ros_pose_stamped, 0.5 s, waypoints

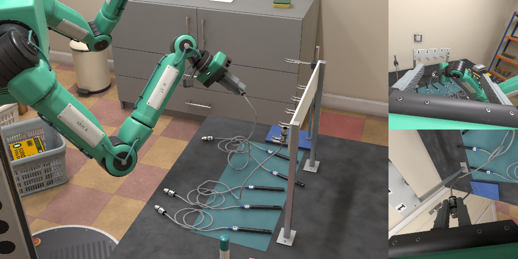R 686 -182 276, 72 -30 -62, -42 53 -74, 15. L 521 133 530, 25 -97 -7, -97 -25 2, 110. Camera 272 -1490 1052, 17 81 -56, 97 -23 -4
right_pose: {position: {x: 0.6860, y: -0.1818, z: 0.2761}, orientation: {x: -0.370, y: 0.822, z: -0.317, w: 0.297}}
right_gripper: {position: 0.0148}
left_pose: {position: {x: 0.5205, y: 0.1329, z: 0.5297}, orientation: {x: 0.582, y: -0.444, z: 0.536, w: 0.422}}
left_gripper: {position: 0.1100}

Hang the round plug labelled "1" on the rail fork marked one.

right_pose: {position: {x: 0.7353, y: -0.2008, z: 0.3288}, orientation: {x: -0.083, y: 0.893, z: -0.218, w: 0.386}}
right_gripper: {position: 0.0000}
left_pose: {position: {x: 0.5205, y: 0.1329, z: 0.5297}, orientation: {x: 0.581, y: -0.444, z: 0.536, w: 0.422}}
